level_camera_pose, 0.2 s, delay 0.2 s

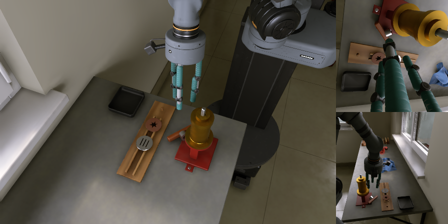R 46 656 525, 0 97 -25, 65 -19 -73, 46. Base. Camera 826, 0 81 59, 100 -1 0
R512664381500597475565481427046 B500500500

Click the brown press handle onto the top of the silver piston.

R512687382499593464544468416046
